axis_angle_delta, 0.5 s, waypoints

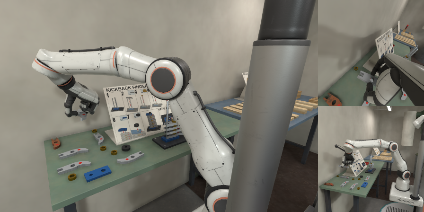R 669 262 162, 32 13 -94, 23 -97 -6, 15, tips 25 42 154, 25 91 156, 9 64 89, -15 60 80, -31 59 72. Base. Camera -156 380 451, 79 -53 -30, -55 -84 2

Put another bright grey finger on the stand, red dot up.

position: -9.0 -5.1 10.8; rotation: -0.01 0.01 1.00 21.8; gripper: 0.0; thumb: 0.1 1.5 -0.6; index: 0.3 -1.7 -0.8; middle: 0.0 -0.1 0.0; ring: 0.0 0.1 0.0; little: 0.1 0.0 0.0
base: 0.0 0.0 0.0
